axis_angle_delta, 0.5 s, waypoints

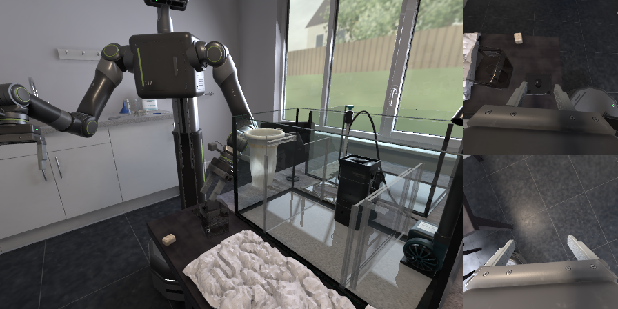R 632 -238 964, 33 14 -93, 44 -90 2, 110. L 452 263 817, 40 -46 -79, -75 -66 0, 56. Camera 1115 453 1177, -94 -15 -31, -15 99 -3

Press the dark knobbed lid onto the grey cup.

right position: 0.0 0.0 0.0
left position: 1.8 -1.1 -3.2; rotation: 0.59 -0.78 -0.22 0.3; gripper: 4.2
